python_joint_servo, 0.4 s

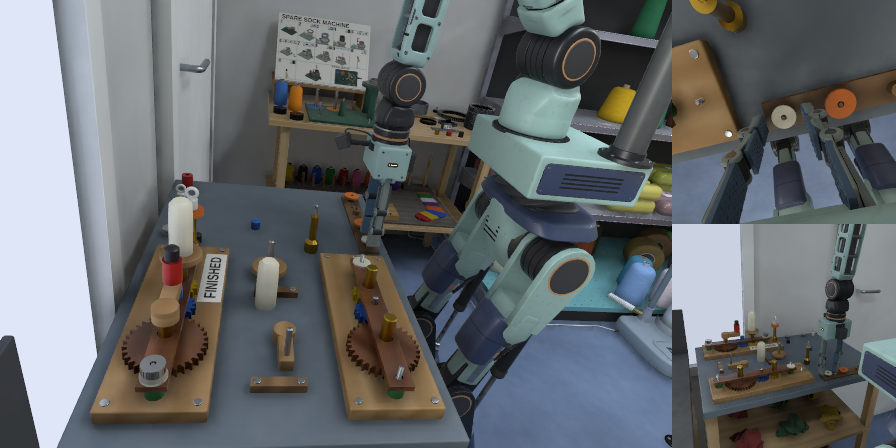R joints -13 36 -1 138 6 6 6, 335 67 42, 0 0 -100, 1 -100 0, 44. Torso joints 423. Base. Camera 572 824 447, -19 -87 -46, -98 14 15
arm.servo_j([-0.226, 0.637, -0.014, 2.400, 0.110, 0.105, 0.100])
arm.gripper.move(0.044)
torso.move(0.423)
base.move(0.000, 0.000, 0.000)

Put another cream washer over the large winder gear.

arm.servo_j([-0.223, 0.657, -0.010, 2.395, 0.110, 0.089, 0.099])
